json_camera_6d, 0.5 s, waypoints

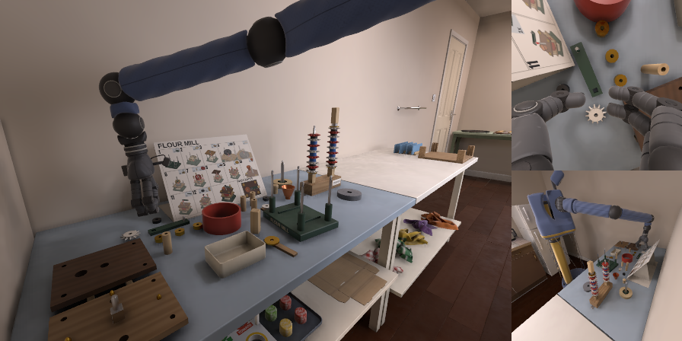R -320 123 721, 15 96 24, 22 21 -95, 34, tips 0 -29 158, 15 27 160, -15 27 160. Base. Camera 376, -1 -97 -25
{"arm": {"position": [-0.320, 0.123, 0.721], "rotation": [0.964, -0.195, 0.179, 0.219, 0.209, -0.953], "gripper": 0.034, "thumb": [0.000, -0.029, 0.158], "index": [0.015, 0.027, 0.160], "middle": [-0.015, 0.027, 0.160]}, "base": [0.000, 0.000, 0.000]}

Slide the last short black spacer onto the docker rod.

{"arm": {"position": [-0.345, 0.108, 0.791], "rotation": [0.940, -0.202, 0.274, 0.313, 0.201, -0.928], "gripper": 0.033, "thumb": [0.000, -0.029, 0.158], "index": [0.015, 0.027, 0.160], "middle": [-0.015, 0.028, 0.160]}, "base": [0.000, 0.000, 0.001]}
